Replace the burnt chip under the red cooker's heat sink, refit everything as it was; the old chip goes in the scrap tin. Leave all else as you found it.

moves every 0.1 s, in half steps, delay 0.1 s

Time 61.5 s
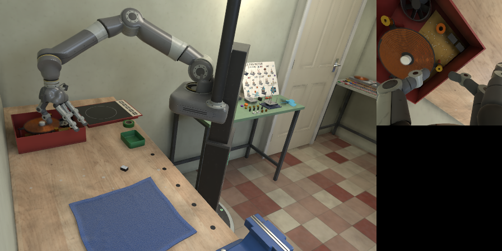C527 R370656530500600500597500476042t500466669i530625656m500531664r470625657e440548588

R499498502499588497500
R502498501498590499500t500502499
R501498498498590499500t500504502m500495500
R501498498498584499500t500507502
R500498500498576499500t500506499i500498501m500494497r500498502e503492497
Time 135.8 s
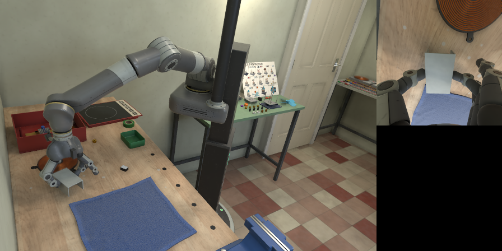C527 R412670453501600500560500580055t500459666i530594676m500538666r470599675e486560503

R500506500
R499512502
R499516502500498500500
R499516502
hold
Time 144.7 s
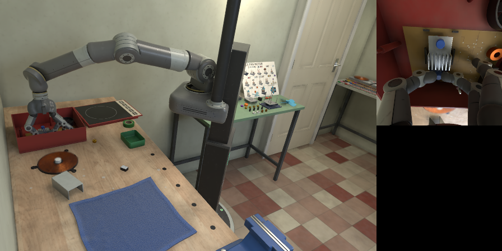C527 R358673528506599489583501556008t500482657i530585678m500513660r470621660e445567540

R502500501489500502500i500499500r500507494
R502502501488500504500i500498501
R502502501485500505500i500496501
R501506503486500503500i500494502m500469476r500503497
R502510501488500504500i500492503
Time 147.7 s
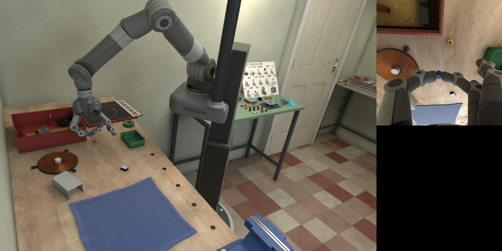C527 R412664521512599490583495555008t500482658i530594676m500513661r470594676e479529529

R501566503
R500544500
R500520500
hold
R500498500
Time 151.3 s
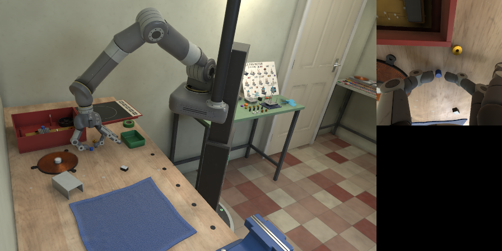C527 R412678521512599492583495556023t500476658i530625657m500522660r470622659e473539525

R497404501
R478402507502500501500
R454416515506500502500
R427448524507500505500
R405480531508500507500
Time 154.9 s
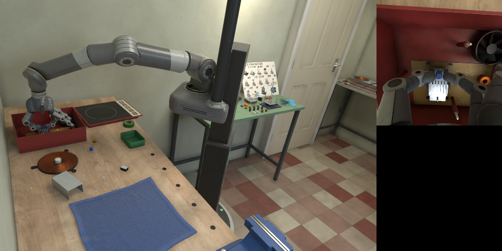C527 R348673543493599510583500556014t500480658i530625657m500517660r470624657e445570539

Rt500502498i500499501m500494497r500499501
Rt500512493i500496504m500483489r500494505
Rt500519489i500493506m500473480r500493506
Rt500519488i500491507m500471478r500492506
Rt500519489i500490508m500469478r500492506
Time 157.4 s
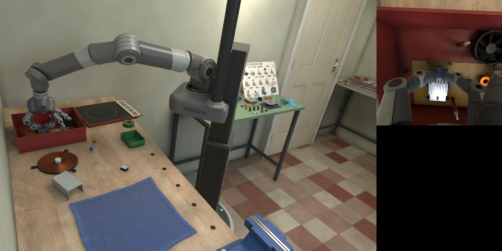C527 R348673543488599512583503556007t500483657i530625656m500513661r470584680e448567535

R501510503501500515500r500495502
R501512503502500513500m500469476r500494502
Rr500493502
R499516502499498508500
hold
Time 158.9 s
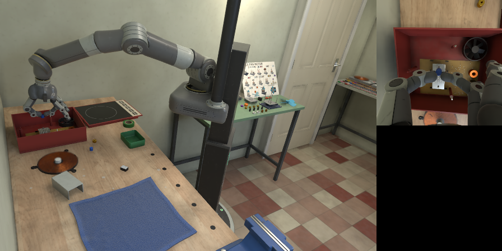C527 R350655545483598514584507553006t500483658i530611668m500513661r470604672e455554533

R541490596499516491500i500496503r500495502
R543500599499516491500i500496502r500496502
R542500601498516493500i500501499
R542500601498516493500r500497501
R542500601501518492500
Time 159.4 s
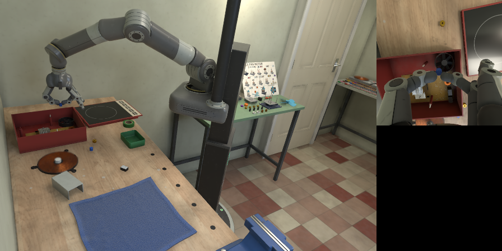C527 R361652571491599514591503541006t500483658i530601674m500513661r470597676e456543541

R542500601501518492500
R543504599501516492500
R540522589499514491500
R531546573500512494500
R516574542
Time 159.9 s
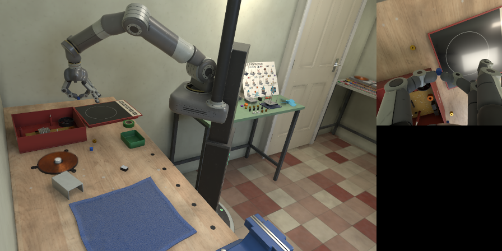C527 R373653598500599514596496526006t500483658i530602674m500513661r470594676e452540550

R505590515501502498500
R501576503
R501550498
R500522500
R500506500
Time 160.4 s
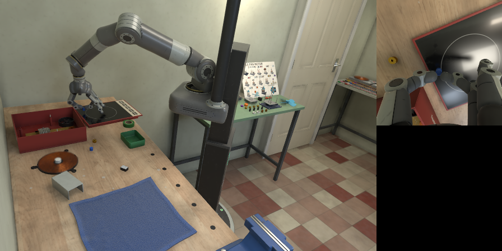C527 R375673604503599515597494523006t500483658i530602674m500513661r470594676e446550553

hold
Rt500506496i500506496m500492497
R501500498
R501504496
R501510496
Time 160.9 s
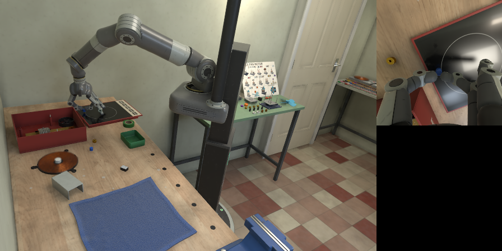C527 R376674604502599515597494523006t500483658i530602674m500513661r470594676e445551553

R502512494
R500512494
hold
hold
hold
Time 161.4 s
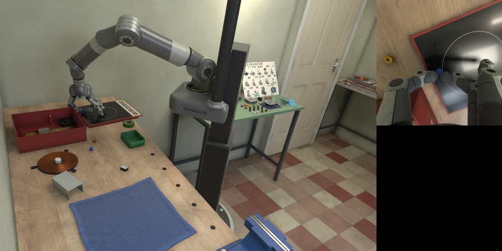C527 R376675603503599515597494524006t500484658i530603674m500513661r470596675e445552552

Rt500504498i500504498m500494497r500499501
Rt500501499i500502499m500498499
Rt500499500i500499500m500501500r500499500
Rt500498500i500498501m500502500r500499500
Rt500496500m500504500r500499500
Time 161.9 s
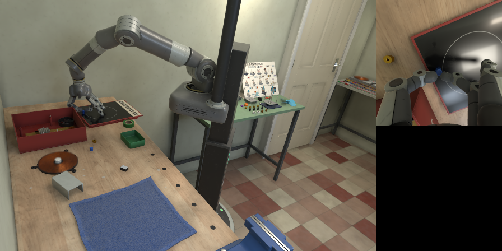C527 R376675603503599515597493523006t500483658i530604673m500513661r470597675e445552552

Rt500495500m500505500
R502504501t500495500i500511493m500507499r500507496
Ri500514491m500505499r500516491
Ri500515489r500519489
Ri500511491r500523484
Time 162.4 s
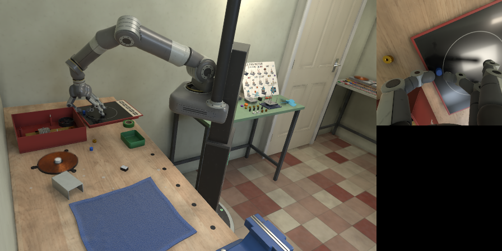C527 R376676603503599515597494523019t500478658i530611668m500520661r470604671e445552552

R500498500499500502500i500509492r500513490
Ri500509492r500507494
Ri500508493
Ri500508493
Ri500505496
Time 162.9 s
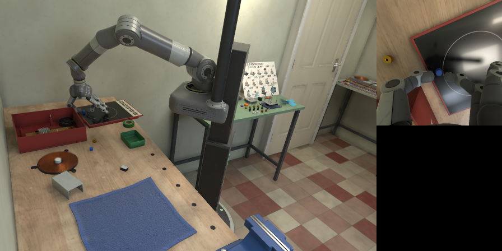C527 R376676603502599514597495523021t500477658i530620661m500521660r470624657e445552552

R500496500t500496500m500504500
R500476500t500487501m500512500
R500450500t500486501m500513500
R501420498
R497406490
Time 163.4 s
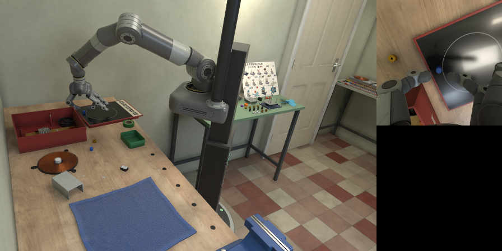C527 R376672603502599514597495523033t500471658i530625657m500527660r470624657e447548552

R488416462498494499500t500498500
R478436432496490499500
R469466410494486498500
R466490400494484498500
R466502396494484498500
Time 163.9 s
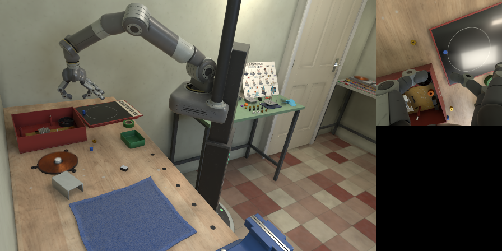C527 R371651589501599512595495530048t500463658i530625657m500534660r470624657e454540548

R466502396494484498500
R466500396492484499500
R465500398492484499500
R465500398492484499500
R465502398494484500500
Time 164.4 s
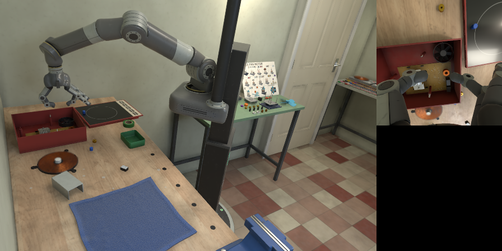C527 R362651560502600506589496545048t500463659i530625657m500534660r470624657e452547543

R467506403494486500500
R470512412494488500500
R480524444494492500500
R492532476496496501500
R498522495497498501500
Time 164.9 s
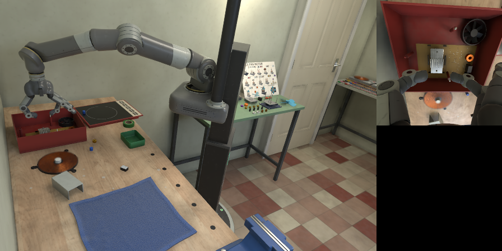C527 R354654536503600502583497555048t500463659i530625657m500534660r470624657e447559541

hold
hold
hold
R499520502
R499542502
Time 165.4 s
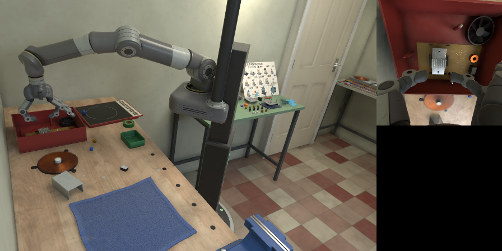C527 R353657535502600501583498556048t500463659i530625657m500534660r470624657e447561541

R499554502
R499552502
R501542503
R500528500
R500514500
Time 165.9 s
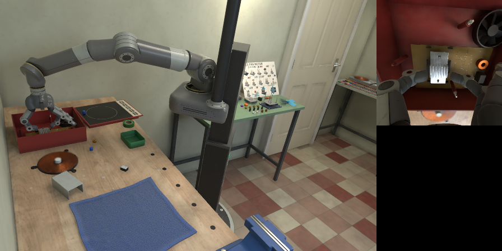C527 R353670535502600501583497556048t500463659i530625657m500534660r470624657e445567541

hold
hold
hold
R500500500
Rt500505499m500495499
hold
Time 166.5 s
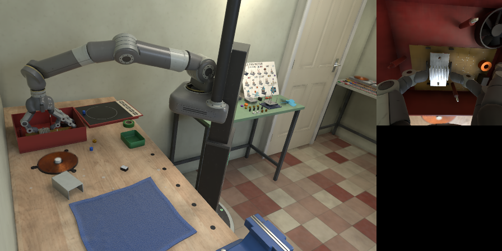C527 R353672535502600501583498556048t500463659i530625657m500534660r470624657e444568541

Rm500495500
Rt500505500m500495500
Rt500506500m500495500
Rt500501500m500499500
Rt500502499i500498502m500495498r500498502
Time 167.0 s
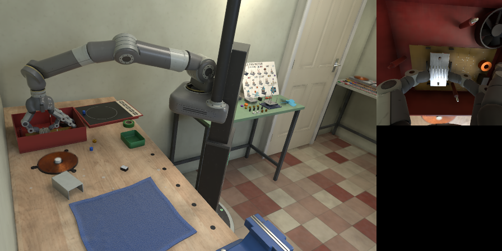C527 R353672535502600501583498556037t500469658i530625657m500529660r470624657e444568541

Ri500496504r500495505
Rt500503499i500495504m500494498r500493506
Rm500495499r500495504
Ri500497502
Ri500495504r500497502
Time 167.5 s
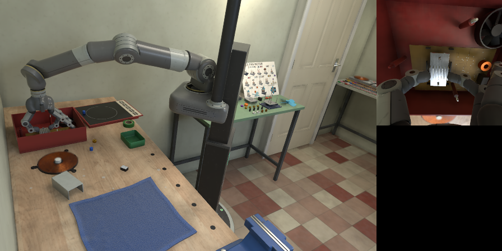C527 R353671535502600501583498556036t500469658i530620661m500528660r470619662e444568541

Ri500495504r500496502
R500494500
R500482500
R500464500t500504498i500498501m500495498r500500501
R500446500t500505498i500497502m500494498r500499502
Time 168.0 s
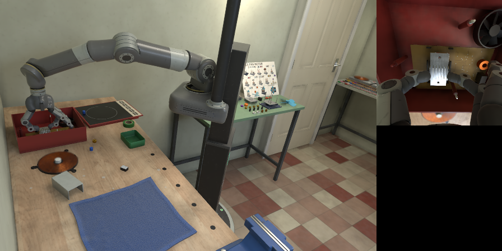C527 R353670535502600501583498556036t500469658i530615665m500528660r470613665e445567541

R507434511t500506498i500497502m500493497r500497503
R518422528501504498500i500496502m500492497e522446497
R533434550501508498500t500506497i500496503m500491496r500499501
R550466572500512500500t500507497i500495503m500490496r500499501
R559492588500514500500
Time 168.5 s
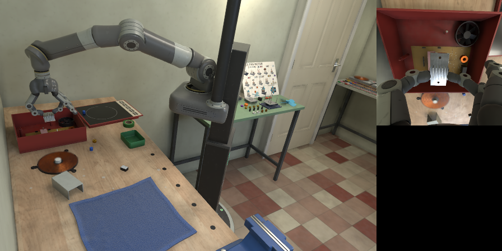C527 R357652541502600501584498554035t500469658i530610668m500528660r470612667e450554541

R560498592501514498500t500508496i500495503m500488495r500500499
R560500592501514498500i500495503r500500499
R560500592501516498500t500509496i500495503m500487494r500500499
R562498593503516499500i500495502m500486494r500493504
R560498592503514499500t500510496i500495502m500485494r500492505
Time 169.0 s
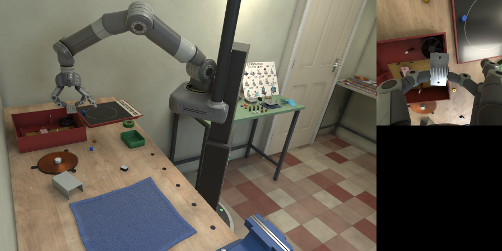C527 R375652569502600500592498540035t500469658i530602673m500528660r470611667e458537545

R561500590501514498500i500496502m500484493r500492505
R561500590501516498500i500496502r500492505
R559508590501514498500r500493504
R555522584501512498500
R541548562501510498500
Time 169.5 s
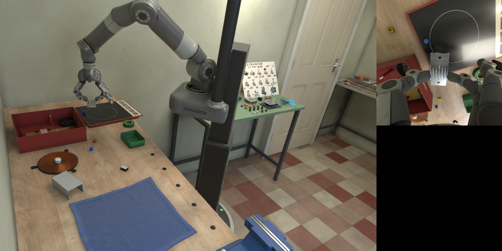C527 R391652592502600500596498528035t500469658i530597675m500528660r470600674e461528553

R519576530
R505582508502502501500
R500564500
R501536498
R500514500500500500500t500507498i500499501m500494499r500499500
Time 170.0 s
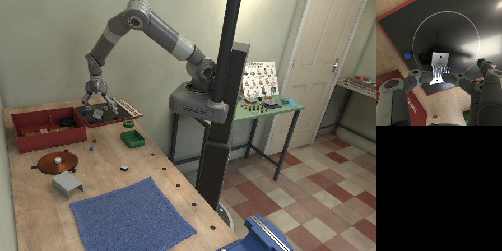C527 R396671600503600500597497523014t500477655i530596676m500514654r470598675e454535556

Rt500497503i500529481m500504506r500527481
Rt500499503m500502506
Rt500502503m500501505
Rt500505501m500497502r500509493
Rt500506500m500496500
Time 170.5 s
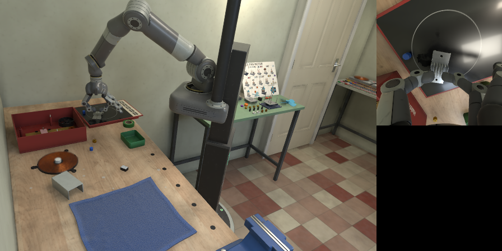C527 R396672600503600500597497523012t500479658i530623658m500514660r470623658e453536556

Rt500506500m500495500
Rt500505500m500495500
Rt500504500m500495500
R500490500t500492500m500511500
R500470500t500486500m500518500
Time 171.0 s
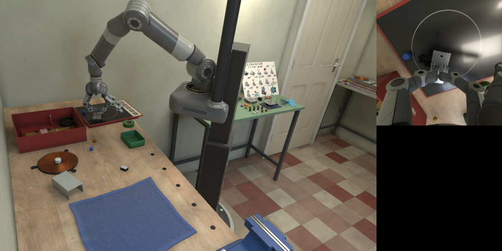C527 R396671600503600500597497523000t500486658i530625657m500508660r470625657e453536556

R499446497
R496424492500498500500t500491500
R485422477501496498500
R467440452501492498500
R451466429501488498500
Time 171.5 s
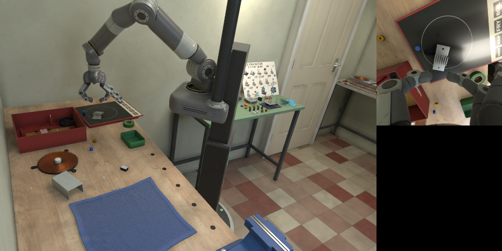C527 R395656598502600500597498525030t500472658i530625657m500526660r470625657e460528555

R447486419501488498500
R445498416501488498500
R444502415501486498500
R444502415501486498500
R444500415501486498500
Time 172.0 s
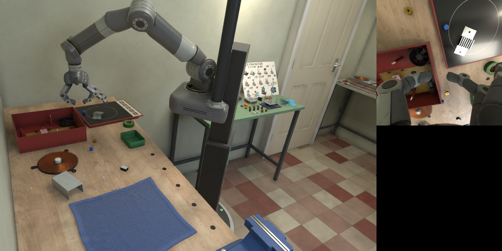C527 R379652574505600502593495537032t500471658i530625657m500526660r470625657e459534547

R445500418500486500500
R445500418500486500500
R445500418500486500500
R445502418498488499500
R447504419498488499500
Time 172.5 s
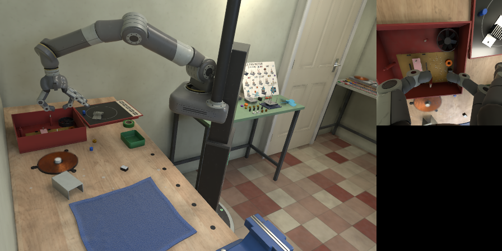C527 R363651551506600504587493549032t500471658i530625657m500526660r470625657e453547542

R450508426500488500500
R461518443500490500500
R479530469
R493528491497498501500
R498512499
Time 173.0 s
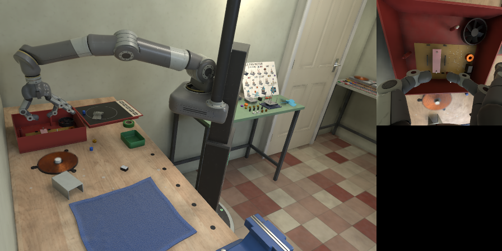C527 R353657536507600505583491556032t500471658i530625657m500526660r470625657e445565542

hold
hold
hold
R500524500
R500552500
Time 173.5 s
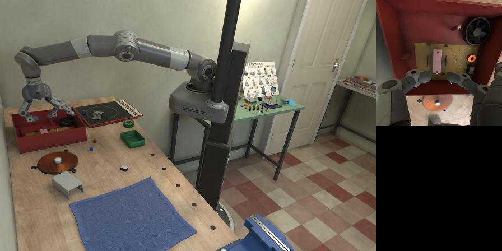C527 R353658535507600504582492556032t500471658i530625657m500526660r470625657e444565542

R502570501
R500572500
R501558503
R499536502
R500516500
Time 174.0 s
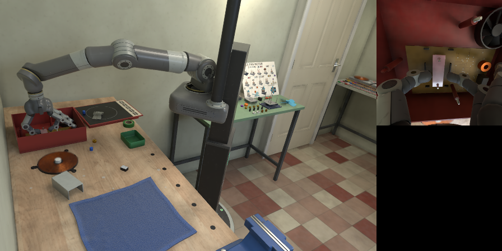C527 R353675536507600504582492556032t500471658i530625657m500526660r470625657e442574542

hold
hold
hold
Rt500508500m500495500
hold
Rm500495500
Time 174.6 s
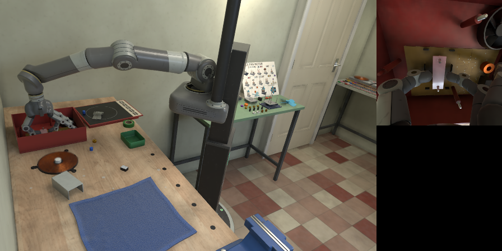C527 R353676536507600504582492556027t500474658i530625657m500524660r470625657e442575542

Rt500499500m500495500
Rm500495500
Rm500498500
Rt500501498i500499501m500497498r500498502
Rt500503498i500494505m500497497r500494505
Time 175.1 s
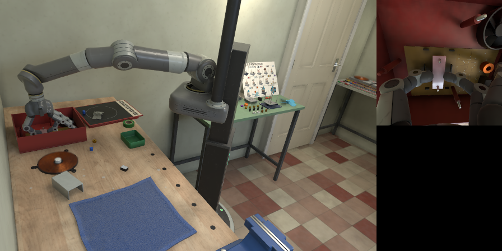C527 R353676536507600504582492556021t500475658i530625657m500519661r470625657e442575542

Rt500505499i500493506m500496498r500493506
Ri500492506m500495498r500494505
Rt500505499i500492506m500494498r500492506
Rt500505498i500492506m500492496r500492506
Ri500492505m500491496r500492506
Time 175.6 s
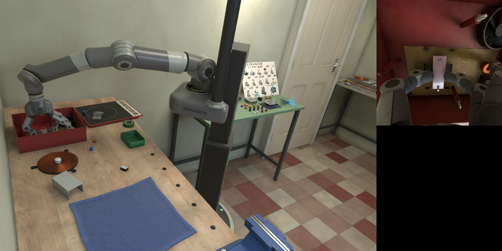C527 R353676536507600504582492556020t500476658i530615665m500520660r470618663e442575542

Ri500506495r500506495
Rt500506497i500506496r500506495
hold
Ri500506495r500506495
Ri500506495
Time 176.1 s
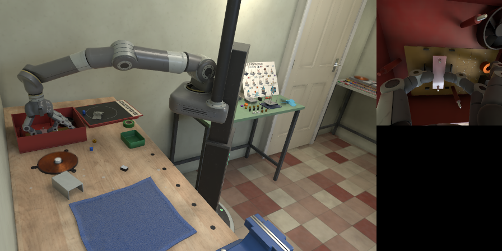C527 R353676536507600504582492556020t500476658i530618663m500520661r470622659e442575542

hold
hold
hold
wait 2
R500488500
R500472500
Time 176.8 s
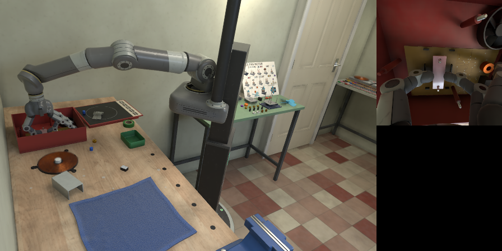C527 R353676536507600504582492556020t500476658i530623658m500520661r470626656e442575542

R500452500
R502438501
R510420497500498500500
R522410491500494500500
R553428477502484501500
